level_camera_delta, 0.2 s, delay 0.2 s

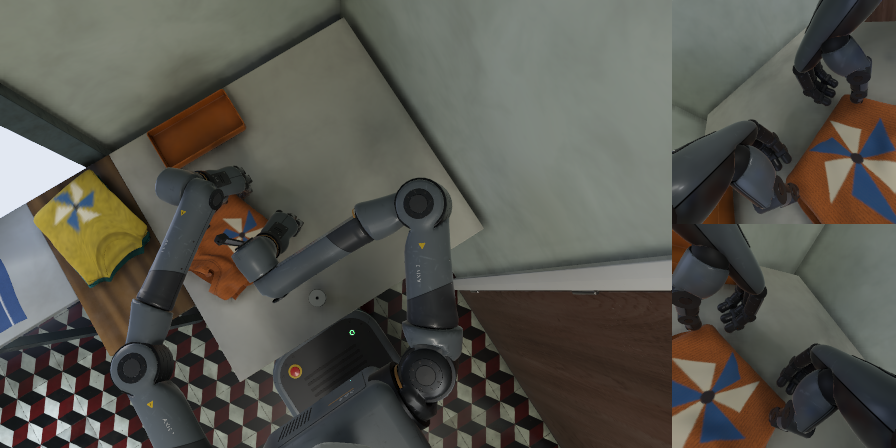R -145 1222 133, -8 99 -15, 50 16 85, 28, tips 17 25 124, 26 69 124, 6 69 125, -15 70 121. L -256 1219 228, -15 98 -9, -85 -17 -50, 28, tips 17 -25 124, 26 -69 125, 6 -69 125, -15 -69 121. Base. Camera 2049, 0 99 13, 100 0 0

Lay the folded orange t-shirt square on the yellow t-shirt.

R501515499499500501499t500500500i500500500m500499500r500500499 L503515498500500500500t500500500i500500500m500500500r500500500 B500500500
